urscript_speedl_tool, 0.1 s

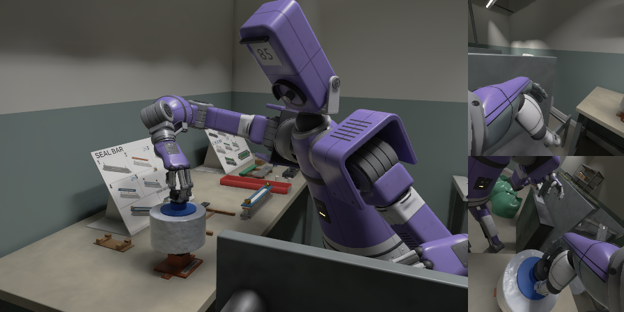R -140 320 950, -1 100 0, 54 1 -84, 49, tips 15 14 125, 24 79 125, 7 78 125, -10 40 66. L 258 320 542, -57 72 41, 75 24 62, 81, tips 15 1 124, 24 -95 126, 6 -95 125, -10 -40 66. Base. Camera 533, 1 22 98, 100 -2 0

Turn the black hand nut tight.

speedl(in_tool([-0.001, -0.002, 0.003, -0.01, 0.02, -0.57]), a=5) # right
rq_move(145) # right
set_thumb([0.001, 0.016, 0.000]) # right
set_index([0.000, -0.025, 0.000]) # right
set_middle([0.000, -0.025, 0.000]) # right
set_ring([0.000, 0.000, 0.000]) # right
speedl(in_tool([0.000, 0.000, 0.000, 0.00, 0.00, 0.00]), a=5) # left
rq_move(41) # left
set_thumb([0.000, 0.000, 0.000]) # left
set_index([0.000, 0.000, 0.000]) # left
set_middle([0.000, 0.000, 0.000]) # left
set_ring([0.000, 0.000, 0.000]) # left
set_base([0.000, 0.000, 0.00])
